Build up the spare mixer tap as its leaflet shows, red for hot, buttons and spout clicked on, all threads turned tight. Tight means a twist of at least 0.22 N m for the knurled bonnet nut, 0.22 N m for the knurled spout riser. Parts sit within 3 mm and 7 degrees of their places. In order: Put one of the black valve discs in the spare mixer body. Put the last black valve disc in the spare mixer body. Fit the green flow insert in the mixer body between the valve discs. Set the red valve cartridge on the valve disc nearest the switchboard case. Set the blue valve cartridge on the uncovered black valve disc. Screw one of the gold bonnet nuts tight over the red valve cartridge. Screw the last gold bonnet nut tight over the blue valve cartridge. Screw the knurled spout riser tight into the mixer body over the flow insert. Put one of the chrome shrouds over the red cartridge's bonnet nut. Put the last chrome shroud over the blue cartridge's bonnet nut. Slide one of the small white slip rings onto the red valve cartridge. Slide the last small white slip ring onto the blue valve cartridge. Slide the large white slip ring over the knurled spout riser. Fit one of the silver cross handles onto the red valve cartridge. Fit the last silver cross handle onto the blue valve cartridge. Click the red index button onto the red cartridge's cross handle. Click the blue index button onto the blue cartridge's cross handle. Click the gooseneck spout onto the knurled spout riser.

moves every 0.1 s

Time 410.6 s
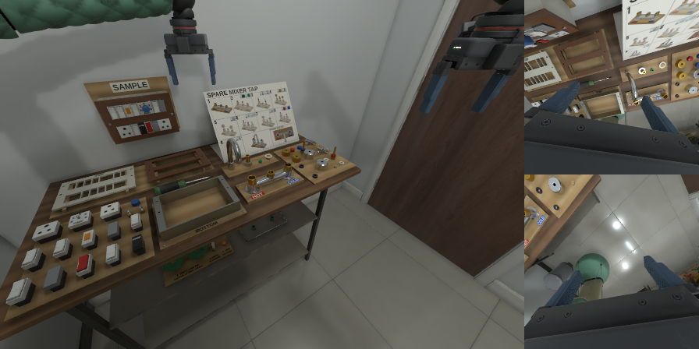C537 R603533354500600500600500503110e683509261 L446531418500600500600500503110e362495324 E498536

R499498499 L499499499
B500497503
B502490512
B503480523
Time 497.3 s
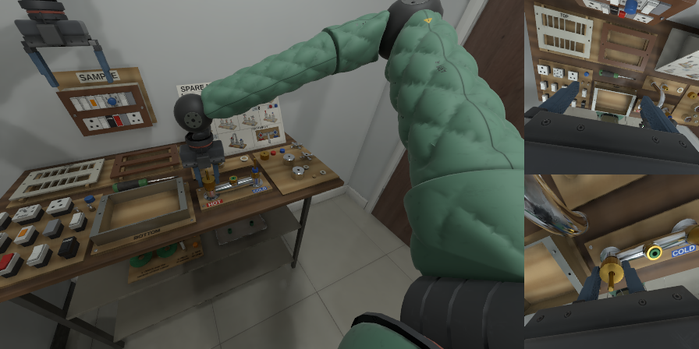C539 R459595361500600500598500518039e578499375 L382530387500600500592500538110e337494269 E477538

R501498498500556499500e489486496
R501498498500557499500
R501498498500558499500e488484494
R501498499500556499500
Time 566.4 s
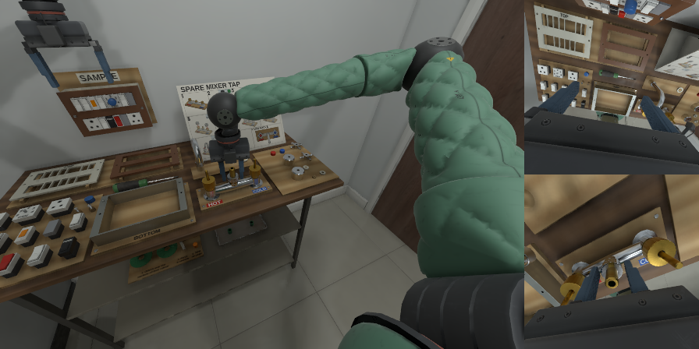C539 R476597368500600500596500527045e600517375 L382531387500600500592500538110e337494269 E477538

R500499498500444500500
R500498498500444500500e497510504
R500499499500443500500
R500499500500443500500e497510504
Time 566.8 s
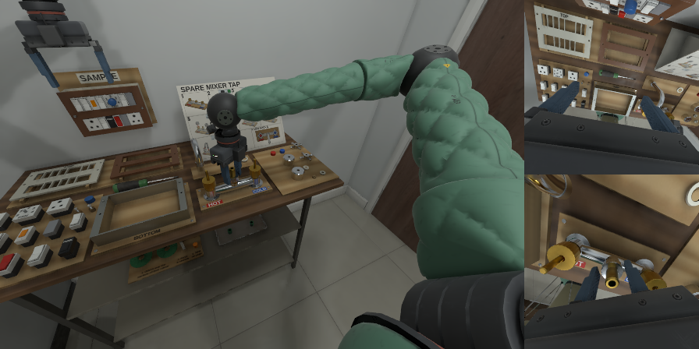C539 R476597368500600500546500589045e601521376 L382531387500600500592500538110e337494269 E477538

R501499499500444500500
R501499499500443500500e498509503
R500499499500442500500
R500498499500443500500e497509503
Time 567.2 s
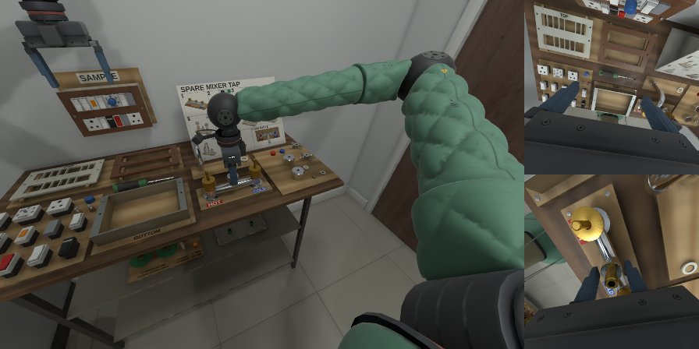C539 R476597368500600500465500594045e601524377 L382531387500600500592500538110e337494269 E477538

R500499499500443500500
R500498499500443500500e497509503
R500498499500443500500
R500499499500444500500e497508503
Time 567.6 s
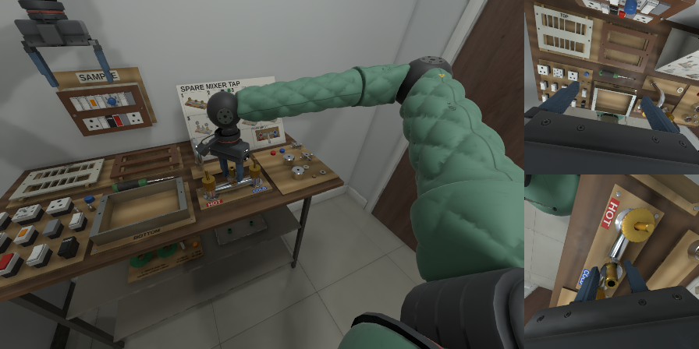C539 R476596368500600500407500538045e601526377 L382530387500600500592500538110e337494269 E477538

R500499499500442500500
R500498499500444500500e498508503
R501499498500443500500
R500499499500443500500e498508503
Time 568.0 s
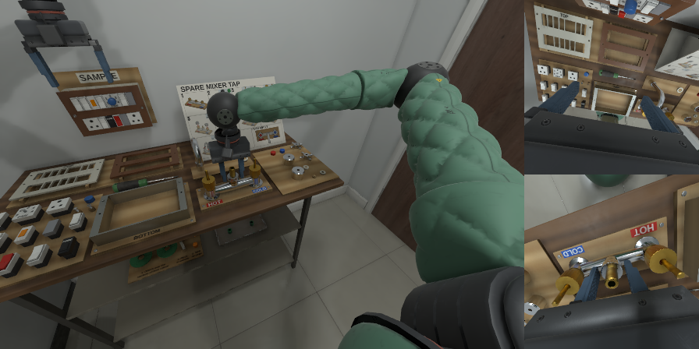C539 R476596368500600500410500457045e601529378 L382530387500600500592500538110e337494269 E477538

R500499499500443501500
R500498499500443501500e498508502
R500499499500443500500
R500498499500447500500e496506502
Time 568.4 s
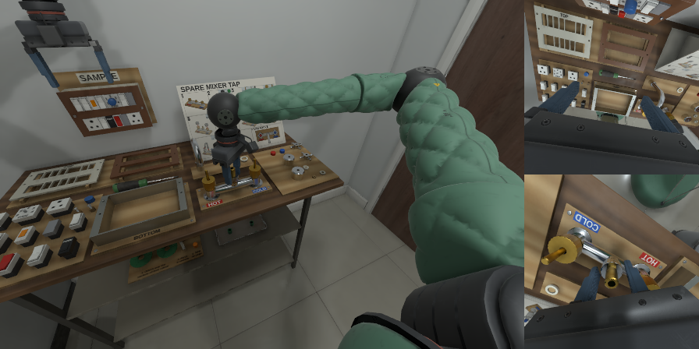C539 R476596368500600500470500404045e602532378 L382530387500600500592500538110e337494269 E477538

R500499499500466500500
hold
R500498499500498500500
R500499499500500500479
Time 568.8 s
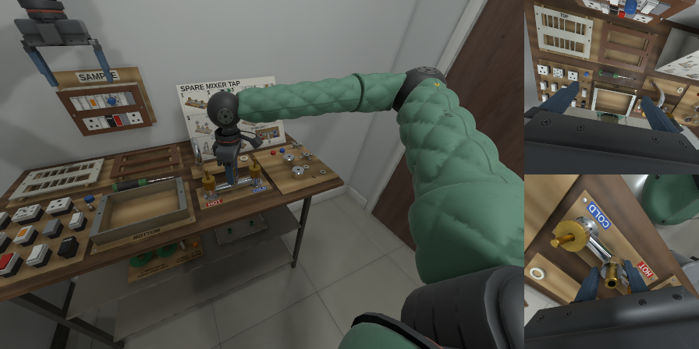C539 R476596368500600500490500400045e602532378 L382530387500600500592500538110e337494269 E477538

hold
hold
hold
R500498499500504500500
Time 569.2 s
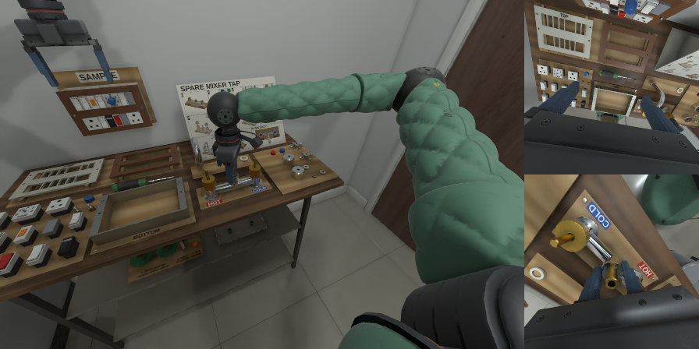C539 R476596368500600500490500401036e602532378 L382530387500600500592500538110e337494269 E477538

R500498499500523500500
R500499499500544500500e497497501
R500499499500555500500
R500499499500556500500
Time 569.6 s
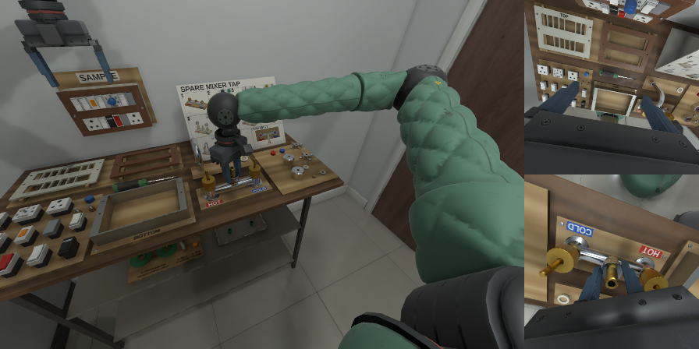C539 R476596368500600500433500425036e602531378 L382530387500600500592500538110e337494270 E477538

R500499499500557500500e496497501
R500499499500557500500
R500499499500556500500e496494500
R500499499500557500500
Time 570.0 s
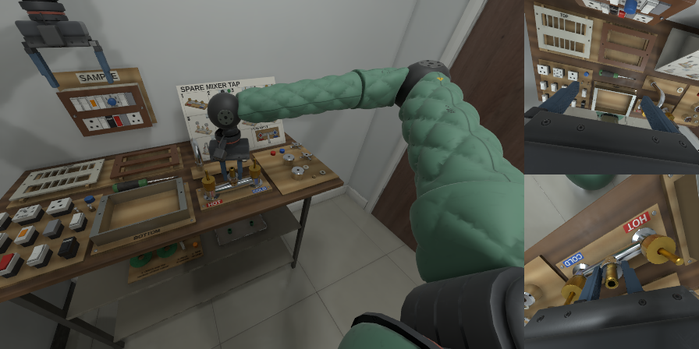C539 R476596368500600500400500498036e602528377 L382530387500600500592500538110e337494270 E477538

R500499499500557500500
R500499499500558500500e495497501
R500499499500558500500
R500499499500556500500e495496501
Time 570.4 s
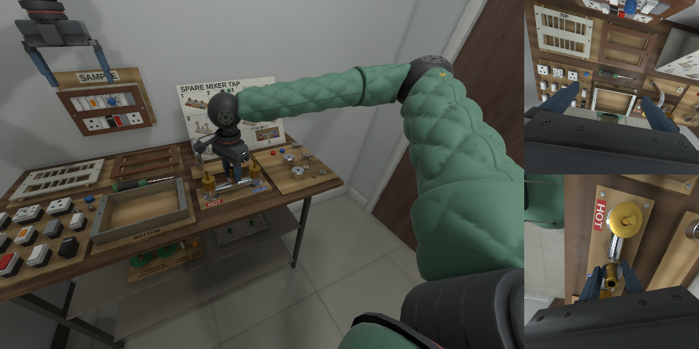C539 R476596368500600500432500573036e601526377 L382530387500600500592500538110e337494270 E477538

R500499499500556500500
R500499499500556500500e495493500
R500499499500558500500
R500499499500558500500
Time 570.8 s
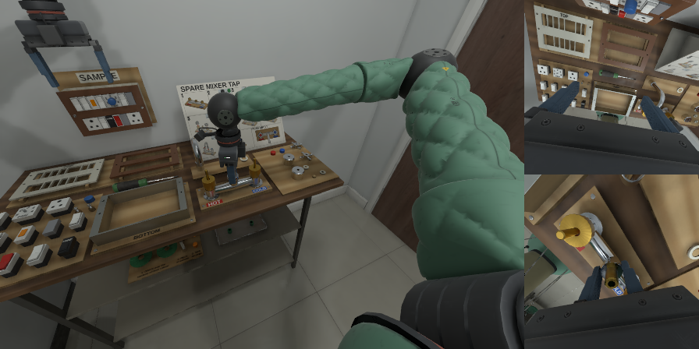C539 R476596368500600500507500600036e601523376 L382530387500600500592500538110e337494270 E477538

R500499499500557500500e495495501
R500499499500557500500
R500499499500557500500e494493500
R500499499500558500500
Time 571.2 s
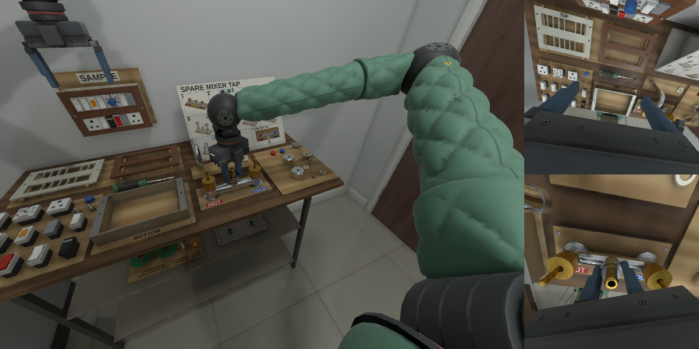C539 R476597368500600500578500562036e600519376 L382530387500600500592500538110e337494270 E477538

R500499499500558500500e495494500
R500499499500556500500
R500499499500556500500e494493500
R500499499500556500500
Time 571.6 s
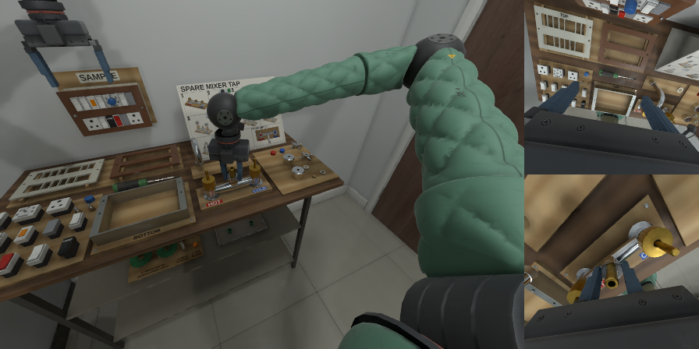C539 R476597368500600500599500484036e600516375 L382530387500600500592500538110e337494270 E477538

R500499499500557500500e495493500
R500499499500556500500
R500499499500556500500e494493500
R500499499500553500500
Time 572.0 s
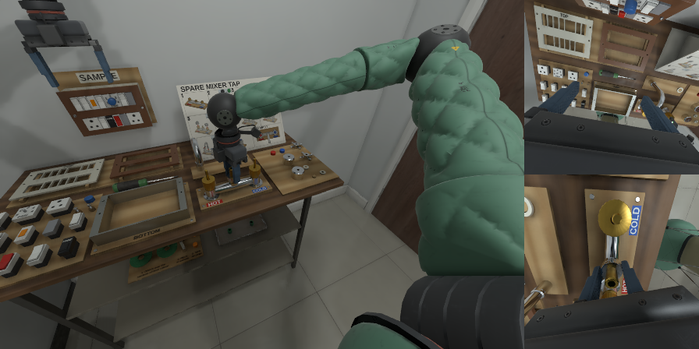C539 R476597368500600500556500417036e599512374 L382530387500600500592500538110e337494270 E477538

R500498499500534500500
hold
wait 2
R500498499500500500510
hold
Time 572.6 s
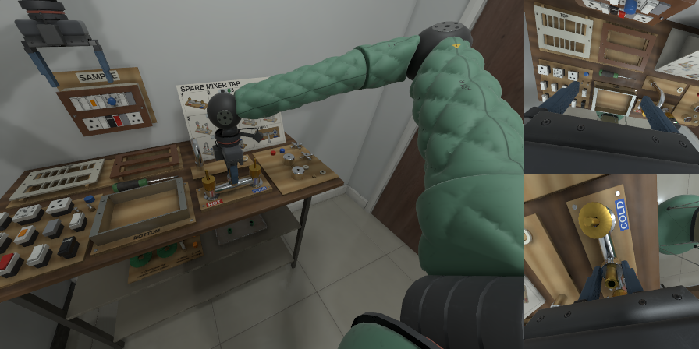C539 R476597368500600500538500407036e599511374 L382530387500600500592500538110e337494269 E477538

hold
hold
hold
hold
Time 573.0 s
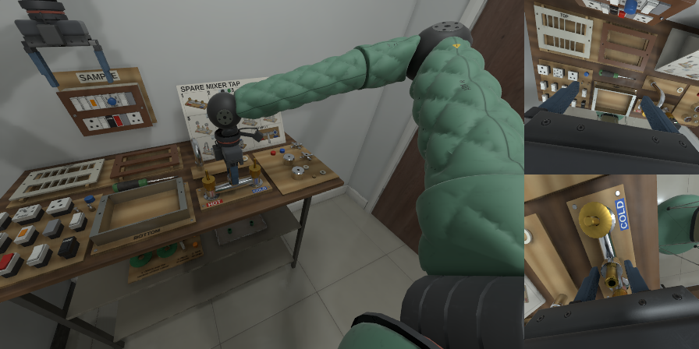C539 R476596368500600500538500407046e599510374 L382530387500600500592500538110e337494269 E477538

R501499499500488500500
R501499499500466500500e497508504
R500499499500450500500
R500499499500444500500e498512505
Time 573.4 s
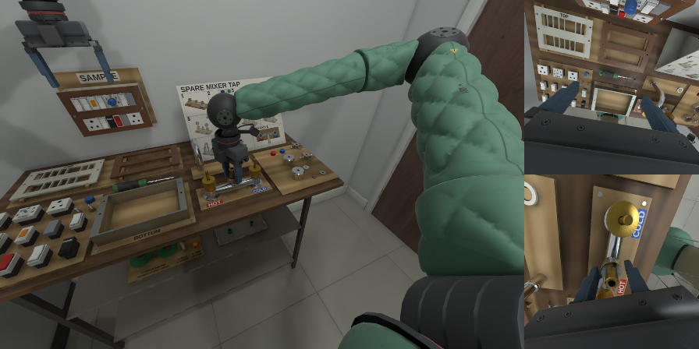C539 R476597368500600500579500438046e599513374 L382531387500600500592500538110e337494270 E477538

R500500499500443500500
R500499499500443500500e498511504
R500498499500443500500
R500498499500443500500e498511504
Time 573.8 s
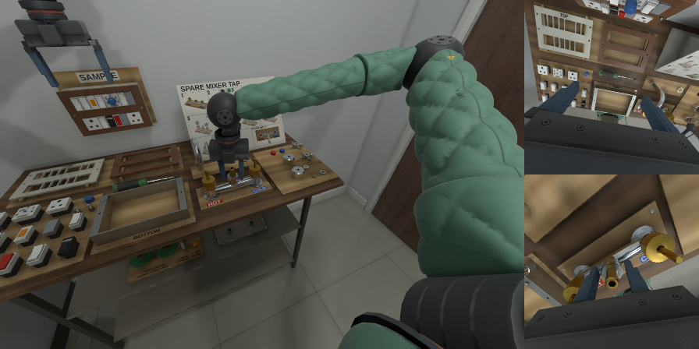C539 R476596368500600500598500517046e600516375 L382530387500600500592500538110e337494269 E477538

R501499498500443500500
R500499499500444500500e498510504
R500499499500443500500
R500498499500443500500e497510504
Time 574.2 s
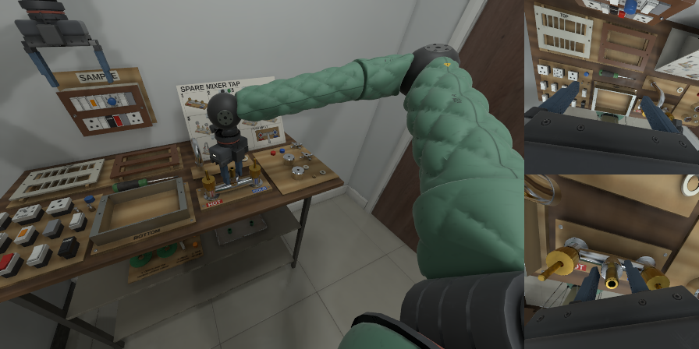C539 R476597368500600500554500584046e601520376 L382530387500600500592500538110e337494269 E477538

R500499499500444500500
R500499499500444500500e497508503
R501499499500443500500
R500498499500443500500
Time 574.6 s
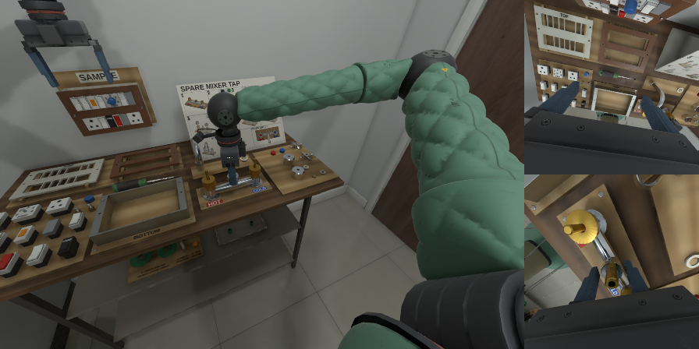C539 R476596368500600500475500597046e601523376 L382530387500600500592500538110e337494269 E477538

R500499499500443500500e497511504
R500499499500443500500
R500498499500442500500e497507503
R501499499500443500500
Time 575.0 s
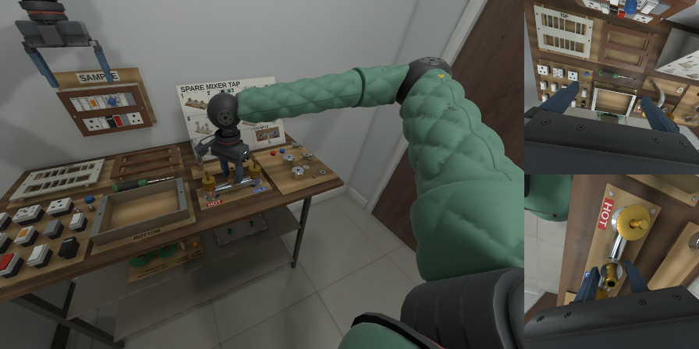C539 R476597368500600500411500546046e601527377 L382531387500600500592500538110e337494269 E477538

R500499499500443500500e497508503
R500499499500444500500
R500498499500444500500e497509503
R501499499500444500500
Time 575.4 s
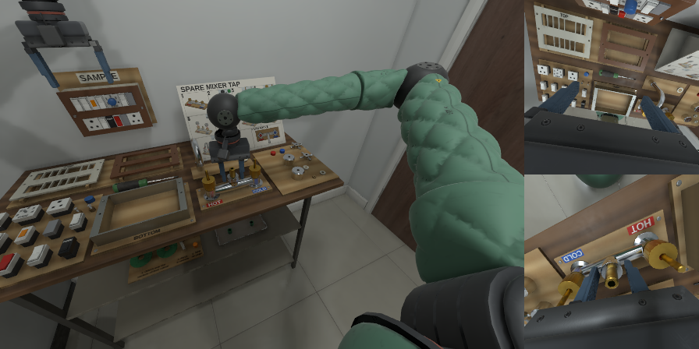C539 R476597368500600500406500467046e601529378 L382531387500600500592500538110e337494269 E477538

R500499499500442501500e498508502
R500499499500443501500
R500498499500444500500e497506502
R500499498500444500500
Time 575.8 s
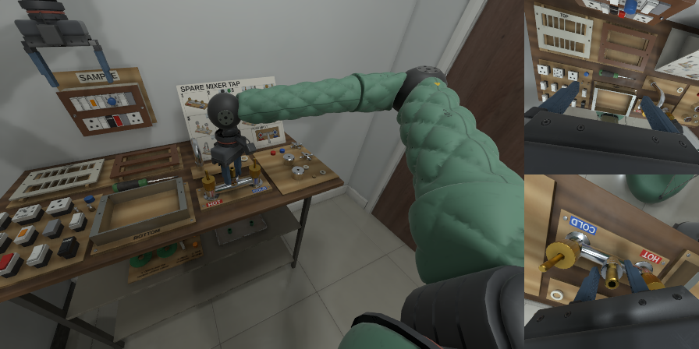C539 R476596368500600500461500408046e602531378 L382530387500600500592500538110e337494269 E477538

R500498499500456500500
R500498499500477500500
hold
hold
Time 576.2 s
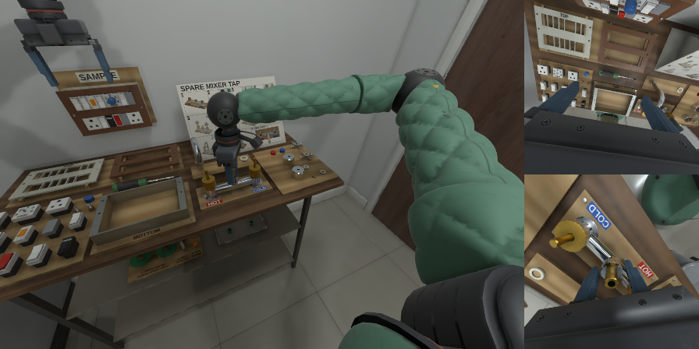C539 R476596368500600500490500400046e602533378 L382530387500600500592500538110e337494269 E477538

R500499499500501500478
hold
hold
hold
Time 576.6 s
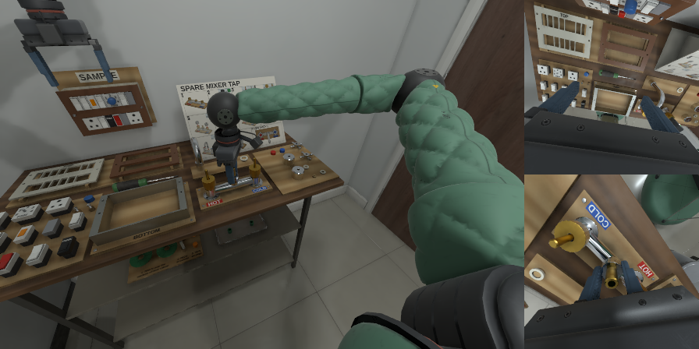C539 R476596368500600500489500401035e602533378 L382530387500600500592500538110e337494269 E477538

hold
hold
R500499499500512500500e497497501
R500499499501534500500
R500499499501550500500
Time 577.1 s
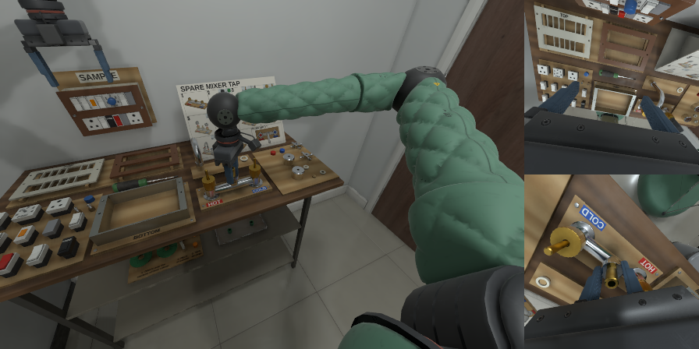C539 R476597368500600500468500405035e602532378 L382530387500600500592500538110e337494269 E477538

R500499499501556500500e497497501
R500499499501558500500
R500499499501558500500e496496501
R500499499501557500500
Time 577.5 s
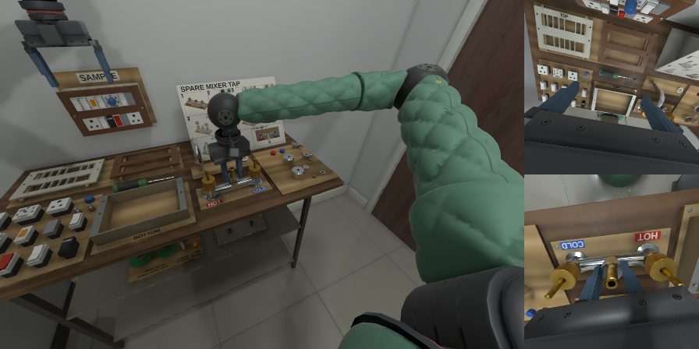C539 R476597368500600500409500459035e602530378 L382530387500600500592500538110e337494269 E477538

R500499499500556500500e495494500
R500499499500556499500
R500499499500557499500
R500499499500558499500e495498502
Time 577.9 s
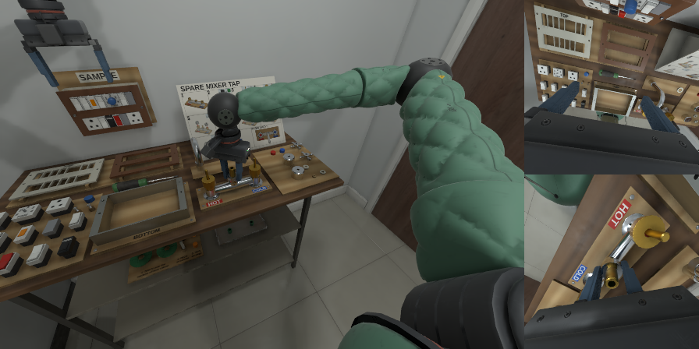C539 R476596368499600500408500539035e602527377 L382530387500600500592500538110e337494270 E477538

R500499499500556499500e495493501
R500499499500557500500
R500499499500558500500e495497501
R500499499500557500500
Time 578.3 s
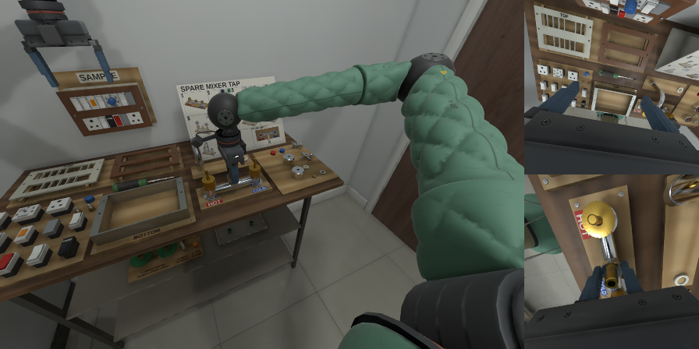C539 R476597368500600500467500594035e601524377 L382530387500600500592500538110e337494270 E477538

R500499499500556500500e495495501
R500499499500557500500
R500499499500557500500e495493500
R500499499500558500500
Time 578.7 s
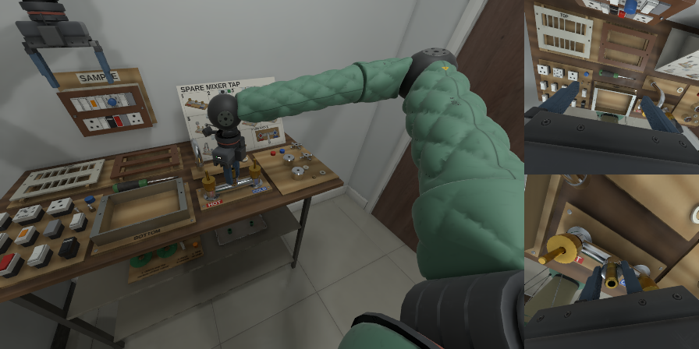C539 R476597368500600500547500588035e601521376 L382531387500600500592500538110e337494270 E477538

R500499499500556500500e495494500
R500499499500556500500
R500499499500558500500e495493500
R500499499500557500500
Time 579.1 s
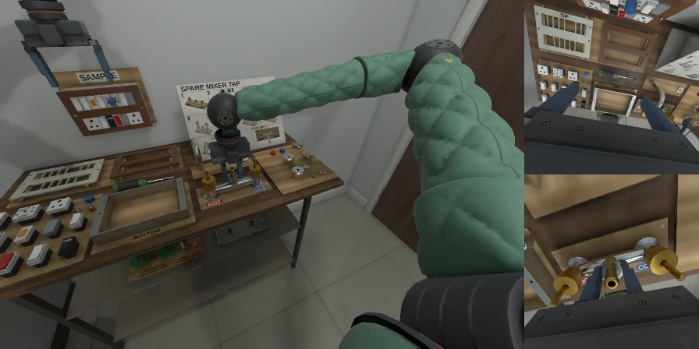C539 R476597368500600500597500526035e600517375 L382530387500600500592500538110e337494270 E477538

R500499499500557500500e495493500
R500499499500557500500
R500499499500556500500e495493500
R500499499500558500500
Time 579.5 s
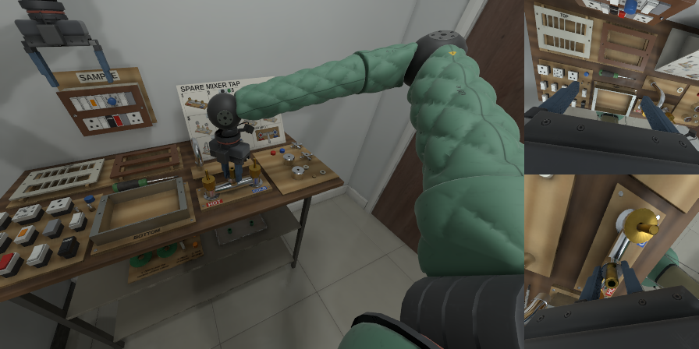C539 R476597368500600500584500446035e599513374 L382530387500600500592500538110e337494270 E477538

R500499499500557500500
R500499499500545500500e495496501
R500499499500523500500
hold
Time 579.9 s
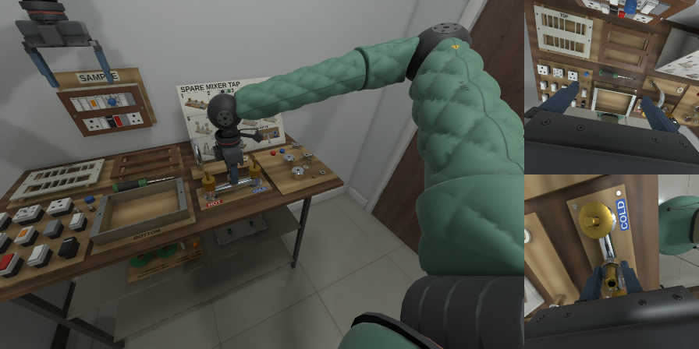C539 R476597368500600500538500407035e599511374 L382530387500600500592500538110e337494270 E477538

hold
hold
R500499499500500500510
hold
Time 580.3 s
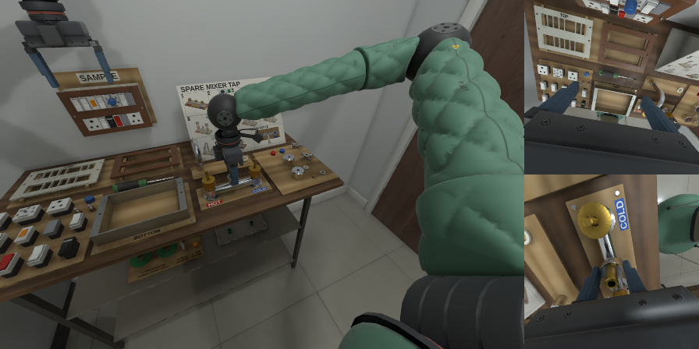C539 R476597368500600500537500407045e599511374 L382531387500600500592500538110e337494270 E477538

hold
hold
R501498499501487500500
R501498499500465500500e498507503
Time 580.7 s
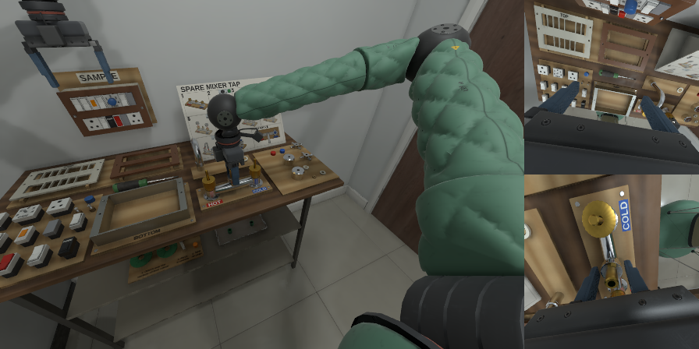C539 R476597368500600500549500413045e599511374 L382530387500600500592500538110e337494269 E477538

R500499499500449500500
R500499499500443500500
R500499499500444500500e498513505
R501499499500443500500
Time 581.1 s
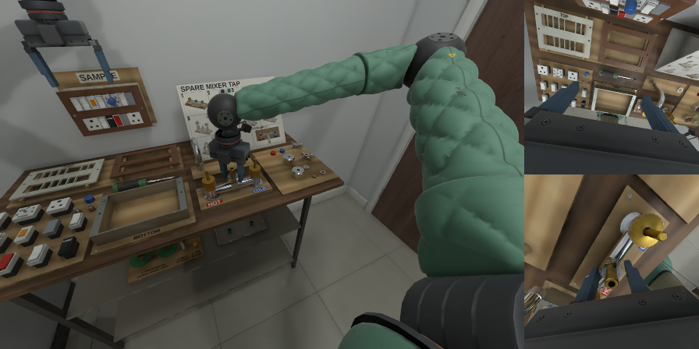C539 R476597368500600500597500476045e600515375 L382530387500600500592500538110e337494269 E477538

R500498498500444500500e498510504
R500499498500443500500
R500498499500443500500e497511504
R500499499500442500500
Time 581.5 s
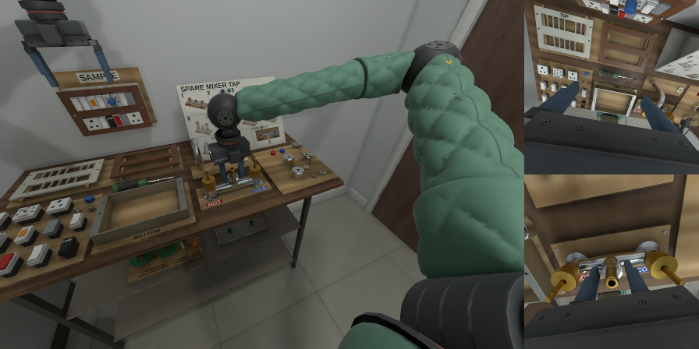C539 R476597368500600500584500555045e600519376 L382530387500600500592500538110e337494269 E477538

R500499500500443500500e497510504
R500499499500443500500
R500498499500443500500e497508503
R501499499500443500500
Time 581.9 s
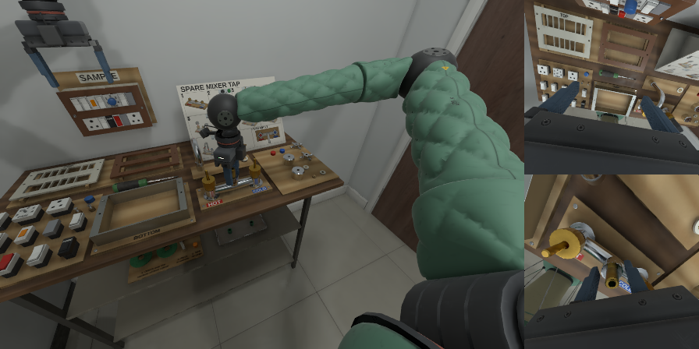C539 R476597368500600500515500599045e601522376 L382530387500600500592500538110e337494269 E477538

R500498499500443500500e497511504
R500499499500444500500
R500499499500443500500e497508503
R501499499500444500500
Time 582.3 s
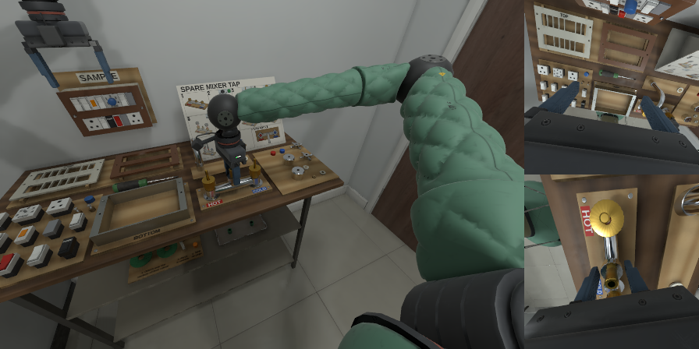C539 R476597368500600500439500579045e601525377 L382530387500600500592500538110e337494269 E477538

R500498499501443500500e497508503
R500499499500442500500
R500499499500442500500e497508503
R500499499500443500500
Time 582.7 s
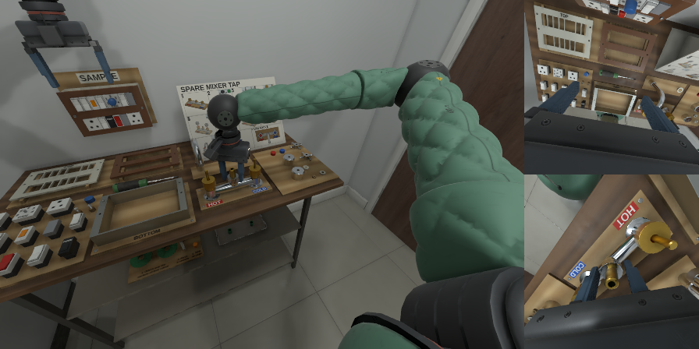C539 R476597368500600500400500508045e601528378 L382531387500600500592500538110e337494269 E477538

R500498499500444500500e497509503
R500499499500443500500e497509503
R500499499500443500500
R500499498500443500500e498507502
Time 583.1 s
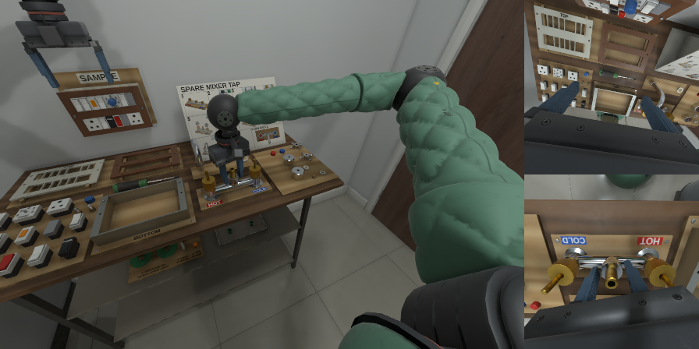C539 R476597368500600500427500431045e601531378 L382531387500600500592500538110e337494269 E477538

R500499499500443500500
R500498499500444500500e498507502
R501498499500456500500
R501498499500477500500
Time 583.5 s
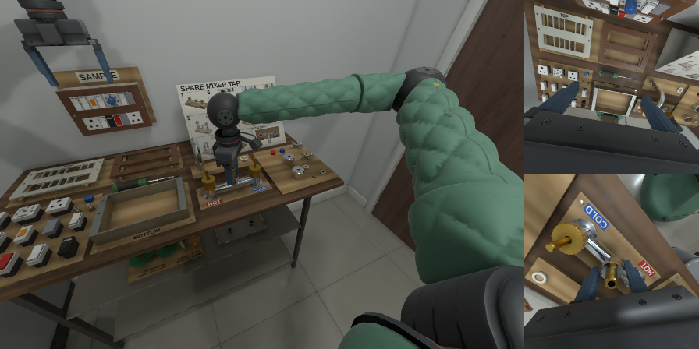C539 R476597368500600500488500401045e602532378 L382530387500600500592500538110e337494269 E477538

R500499499
hold
R500499499500501500479
hold
